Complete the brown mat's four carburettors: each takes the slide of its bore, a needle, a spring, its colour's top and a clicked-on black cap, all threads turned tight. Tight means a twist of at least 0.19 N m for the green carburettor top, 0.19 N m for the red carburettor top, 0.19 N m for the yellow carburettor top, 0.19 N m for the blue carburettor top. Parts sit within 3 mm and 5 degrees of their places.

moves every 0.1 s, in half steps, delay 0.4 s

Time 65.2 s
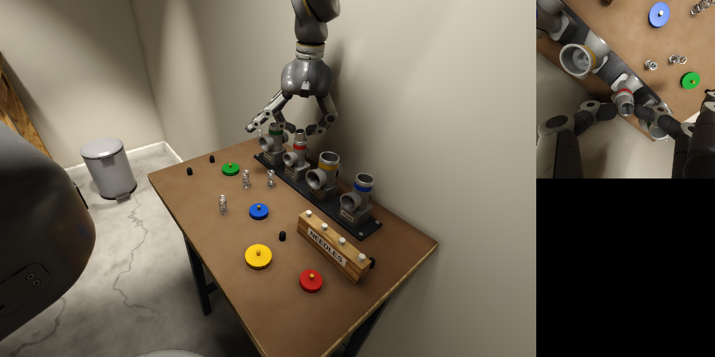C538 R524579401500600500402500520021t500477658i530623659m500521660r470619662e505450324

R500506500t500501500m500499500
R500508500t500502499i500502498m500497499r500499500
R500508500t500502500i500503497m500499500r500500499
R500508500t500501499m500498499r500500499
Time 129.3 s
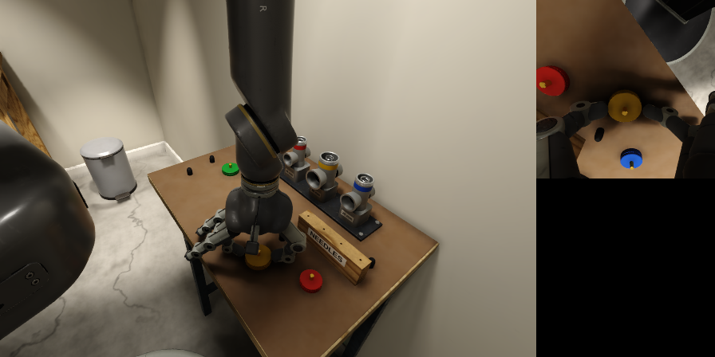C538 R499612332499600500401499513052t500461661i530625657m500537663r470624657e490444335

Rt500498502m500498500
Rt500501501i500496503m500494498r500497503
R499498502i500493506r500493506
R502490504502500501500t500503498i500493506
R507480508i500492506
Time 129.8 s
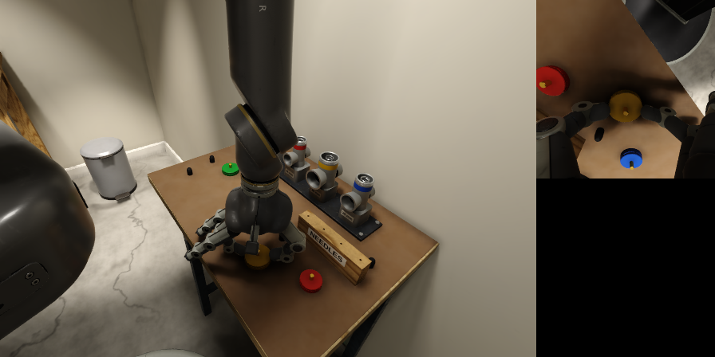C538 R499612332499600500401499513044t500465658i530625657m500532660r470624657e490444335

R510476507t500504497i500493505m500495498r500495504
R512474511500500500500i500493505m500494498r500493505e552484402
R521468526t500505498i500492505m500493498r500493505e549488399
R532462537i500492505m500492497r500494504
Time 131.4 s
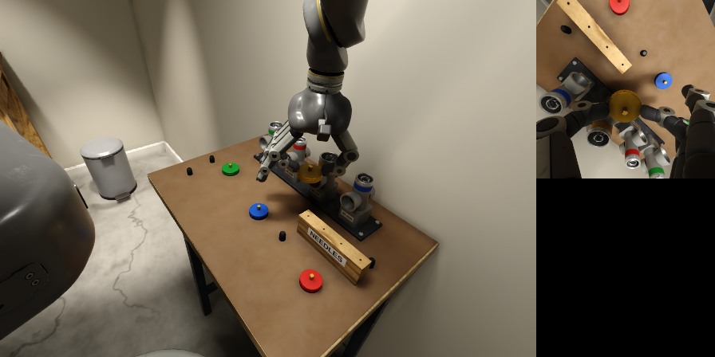C538 R527581366499600500401499513044t500464658i530596676m500531660r470599675e507440301

hold
hold
hold
R500508500
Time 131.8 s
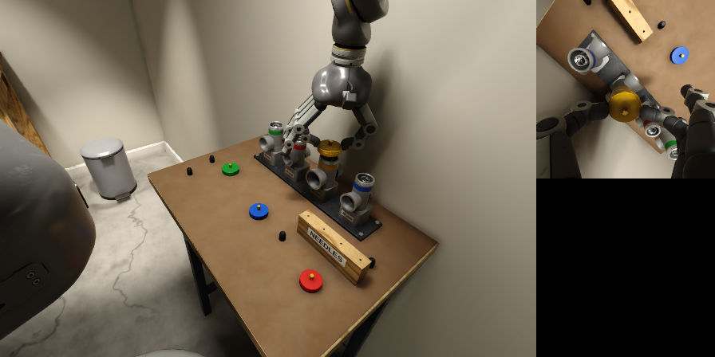C538 R538577380499600500401499513044t500464658i530595676m500531660r470597675e510446308

R501518498
R501520498
R498516499502500501500
hold
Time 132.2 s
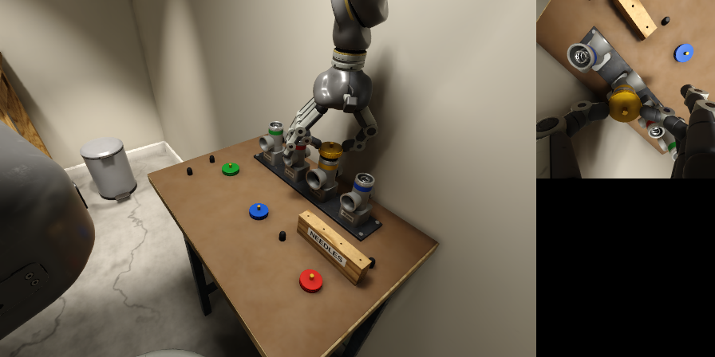C538 R539578381500600500401500513044t500464658i530595676m500531660r470595676e510447309

hold
Rt500505498m500492498
Rt500502499m500497499
R500502500t500499501m500501500
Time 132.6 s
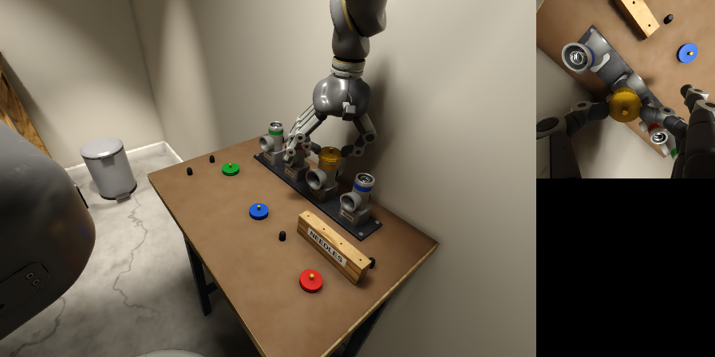C538 R539582381499600500401499513044t500464658i530595676m500531660r470595676e511449309

Rt500498504m500502500
Rm500503500
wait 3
R500494500
R498472499t500500499
R490452497499500502500t500501498
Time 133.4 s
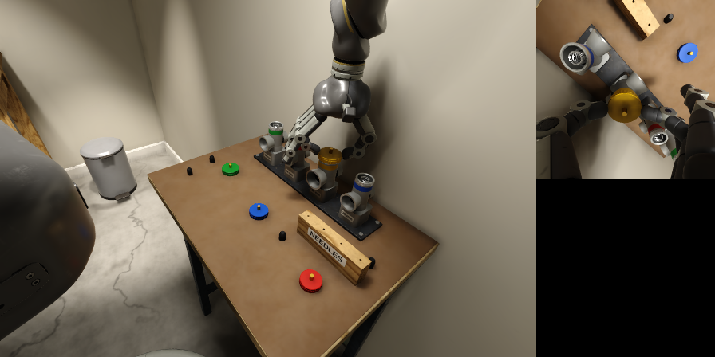C538 R539582380499600501401499513049t500461662i530595676m500534660r470595676e511450309

R459452484i500512494m500503503r500512494
R431474472t500500499i500517491r500517491
R415520466i500521487r500521488e480472490
R411564465i500516489r500518487e495498506
R413588466i500513490r500513490
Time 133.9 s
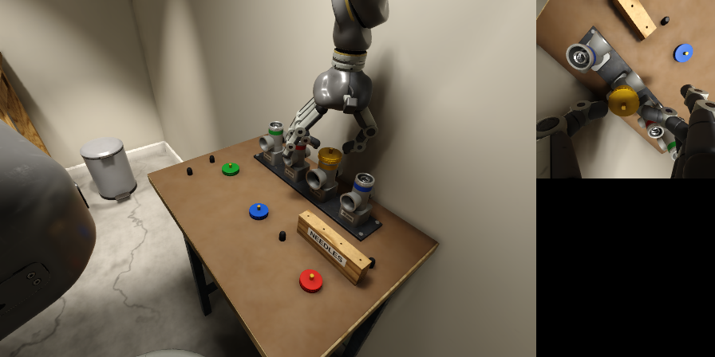C538 R538576380499600500401499513049t500461662i530595676m500534660r470595676e510446308

R414590467i500509493r500508493
R417586467r500505496
R423582469i500503497
R444568478i500501499
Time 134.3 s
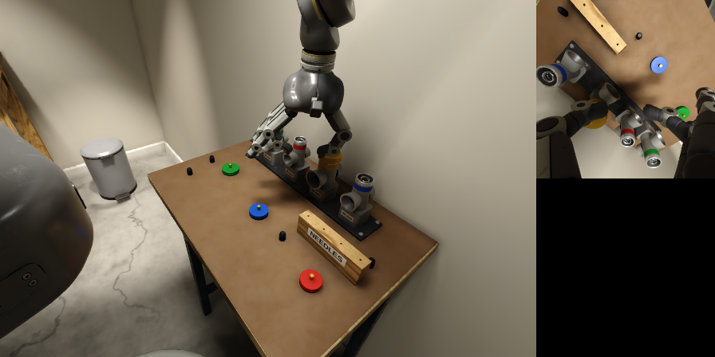C538 R521580373499600500401499514051t500462661i530615665m500537663r470616664e505440306

R465550486
R485526494502500501500i500503497
R495508496i500503497
hold
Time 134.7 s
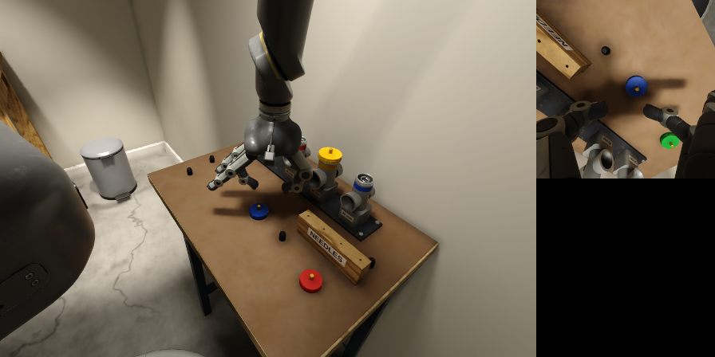C538 R503599366499600500401499513052t500462661i530624658m500537663r470624657e504444317

Ri500503497
R500502503
R502512501
R501522498
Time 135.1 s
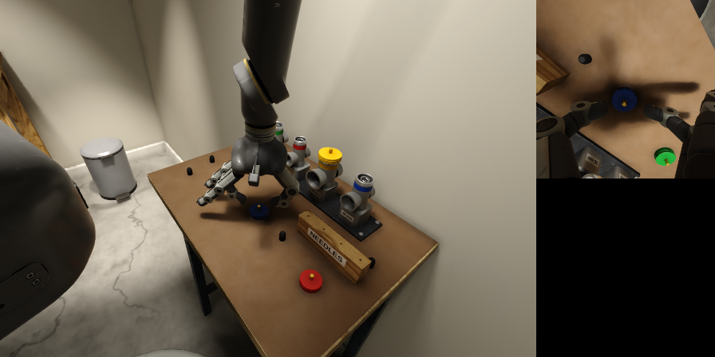C538 R498606364498600501401498514052t500462661i530623659m500537663r470625657e503447323

R500526500
R499522502
R500514500
hold
